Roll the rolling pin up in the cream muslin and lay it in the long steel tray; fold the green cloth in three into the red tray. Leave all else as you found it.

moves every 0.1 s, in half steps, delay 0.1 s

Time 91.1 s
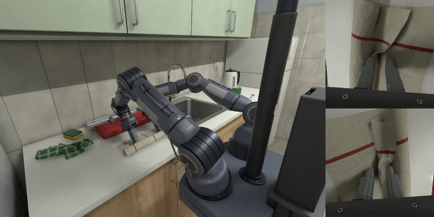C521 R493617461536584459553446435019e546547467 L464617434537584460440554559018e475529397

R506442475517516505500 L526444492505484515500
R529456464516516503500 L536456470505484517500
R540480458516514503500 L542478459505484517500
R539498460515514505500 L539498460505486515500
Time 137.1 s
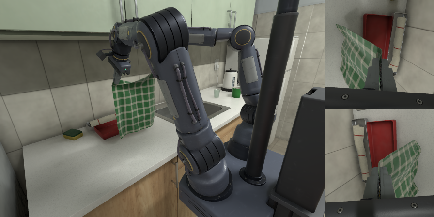C521 R488537473464585539557553437002e585495431 L447537436464585539443447563002e504495344

hold
hold
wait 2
R504498501507500493500 L502498498
R506498501512500488500 L500498498
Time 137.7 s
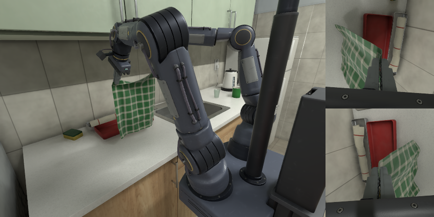C521 R488537473465585540557553437002e585495431 L447537436464585539443447563002e504495344

R504500501513500486500
R506498501512500488500 L500500498
R504498501508500491500
L502498498
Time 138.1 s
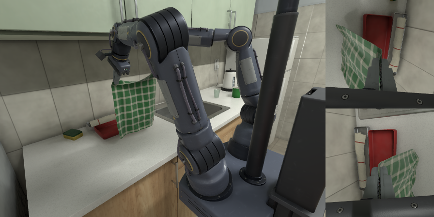C521 R488537474473584547562553442002e581496429 L446537436464585539443447563002e503495344

hold
hold
L504498499
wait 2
R504500501
hold
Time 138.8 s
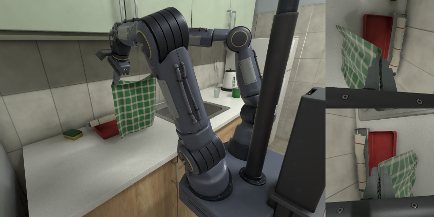C521 R488537474474584547562552442002e580496429 L446537435464585539443447562002e504495343

hold
hold
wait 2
R484496520507498507500 L484496522505502505500
R464492543512498514500 L462494544512502512500
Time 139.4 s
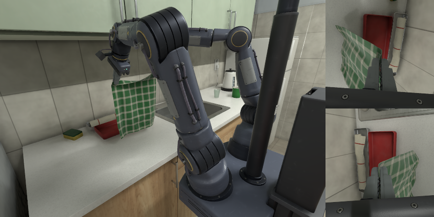C521 R488537474473584547562553442002e580496429 L446537436464584540443446562002e504495343

R449492560514498515500 L447494560514500515500
R439490569513496517500 L442494567516500515500
R432492574515496517500 L434494574516500515500
R427492579515496517500 L429494581518500515500
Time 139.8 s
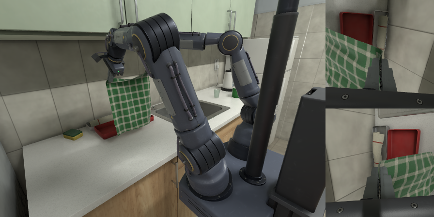C521 R476535487464576554557564449002e574499432 L434536449457576548449435557002e499496352

R425496580513498517500 L427496583516500515500
R427500583513498517500 L425500582516500515500
R432508575510498512500 L432508575512500510500
R437514568507498507500 L439514569507500507500
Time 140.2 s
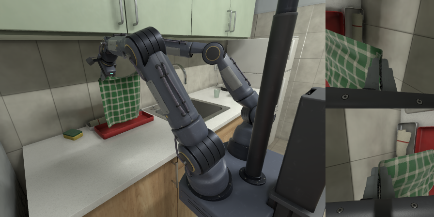C521 R460535505455566560550574456002e560508439 L418536467450566556456425549002e492501366

R452520555 L452520553
R467522541 L465524539
R479518525 L479518525
R490518512 L492514513
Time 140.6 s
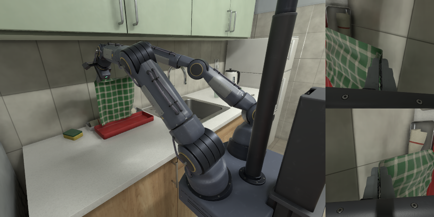C521 R450540516454564561549576457002e546526447 L408541478449565557457424548002e484509379

R504524499496500497500 L504520499498500498500
R519530487493502495500 L515532486495500493500
R526534476493502493500 L524536476491500492500
R532540467493500493500 L532538469491500492500
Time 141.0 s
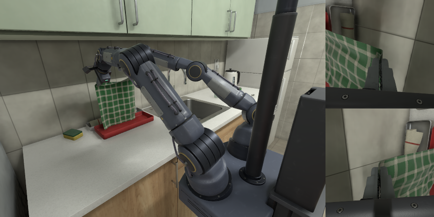C521 R451546515456567559551573455002e545528448 L409547477451567555455426550002e483510381

R537542462491500492500 L537540464491500492500
R542544459489502492500 L539544460491500492500
R542542459491502492500 L541542460489500492500
R539540460491502492500 L539540462489500492500
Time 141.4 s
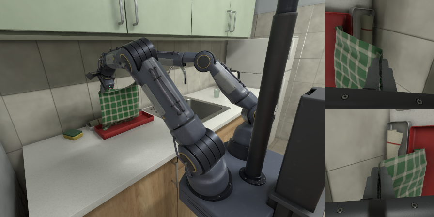C521 R458555507460573555554567450002e553517444 L416556469455573551451432555002e486506375

R534534465492502490500 L534534465491500492500
R529530471490500490500 L529528471492500490500
R524524476489500492500 L524524476492500490500
R519522483491502492500 L520520481491500492500
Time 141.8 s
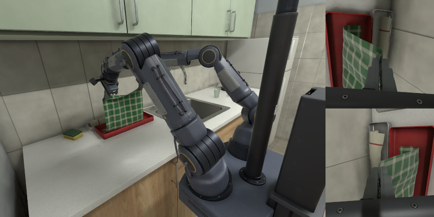C521 R464563500465579551558560445002e557512441 L422563462459579545447439559002e488504371

R505524497 L505524497
R492530511 L490528512
R482536523 L480536523
R477540528 L479540527
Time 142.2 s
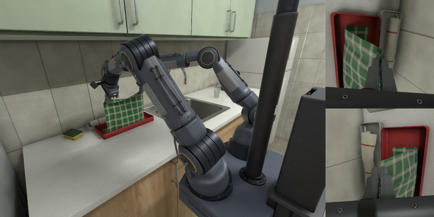C521 R464569501468581549559557443002e556513442 L422569463461582543445442561002e486505372

R474546530 L477546528
R474550532 L473550530
R472554534 L472552534
R472552532502498502500 L472550534
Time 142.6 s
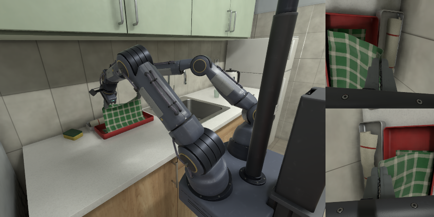C521 R458579508468581549559557443002e549522447 L416580469461582543445442561002e481511380

R474550532 L472550532
R476546530 L474546530
R479540527 L479540527502500502500
R484534522 L482534521
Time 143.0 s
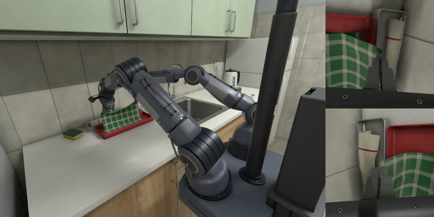C521 R452590514467581549559558444002e543534451 L410590476461582543445442561002e476520388

R487528516 L487526516
R492522511 L492522511500500500500
R505522495495502495500 L507522497492500490500
R520528479488502488500 L521526481481500482500
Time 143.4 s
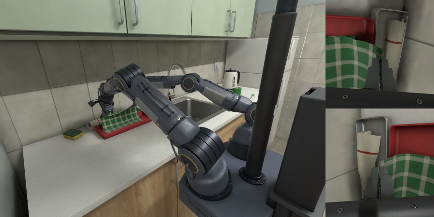C521 R449596518468581549559558444002e539543454 L407597479461582543445442561002e474526392

R531534471482502485500 L529530471477500480500
R536540468482502485500 L534536465475500477500
R536542466482502485500 L535538463475500477500
R535546463482502485500 L537538462475500477500
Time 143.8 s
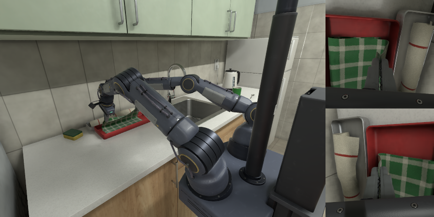C521 R454604512477589539564544437002e539545454 L412604473475593528438462569002e472529394

R532542469482504485500 L534534465475500477500
R529536473483504483500 L532528469475500477500
R526530476483502483500 L527524472475500477500
R522524479484502485500 L520520479477500480500
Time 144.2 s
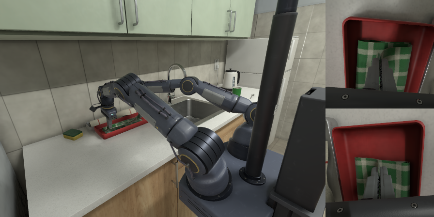C521 R460612506489595528566528431002e538548455 L419611466490599511434485573002e471535397

R515516486 L510518492482500485500
R509512493496500497500 L502520502489500492500
R507506497 L497518506493500495500
R507506497 L495518505
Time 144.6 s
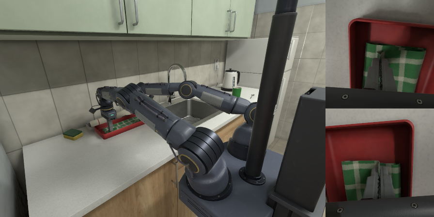C521 R462616503494597523567521429002e536553456 L420615465500600500433500574002e469546404

R507506497 L497518504498500498500
R507504497 L500514502
L502508500
R505500497
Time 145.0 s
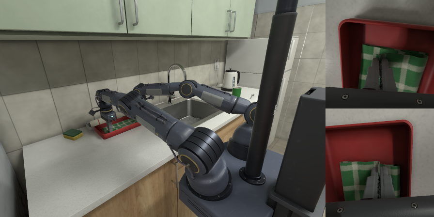C521 R462617503494597523567521429002e537552456 L418618466502600499433502574002e469554408

hold
hold
R504500499500500500510 L505504497500500500512
R504500499500500500520 L507504497500500500526
L507504495
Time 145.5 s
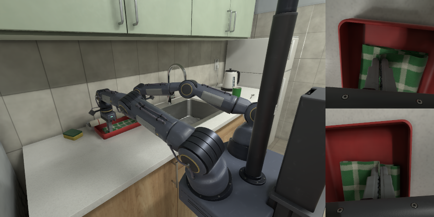C521 R462617503494597523567521429002e537552456 L418618466502600499433502574002e469555408

L509502493500500500525
L510502492
L510502492
hold
